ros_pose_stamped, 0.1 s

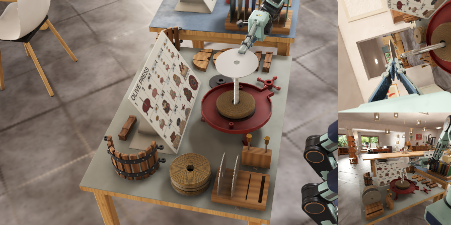R 469 -6 316, 23 97 -7, -2 -7 -100, 2. Base. Camera 307 1280 1274, 25 -68 -69, -96 -26 -9
pose: {position: {x: 0.4687, y: -0.0056, z: 0.3163}, orientation: {x: -0.727, y: 0.086, z: -0.080, w: 0.676}}
gripper: {position: 0.0022}
base: {forward: 0.0000, left: 0.0000, turn_left: 0.000}

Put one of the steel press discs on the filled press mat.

pose: {position: {x: 0.4670, y: -0.0119, z: 0.3119}, orientation: {x: -0.718, y: 0.095, z: -0.089, w: 0.684}}
gripper: {position: 0.0000}
base: {forward: 0.0001, left: 0.0000, turn_left: 0.000}
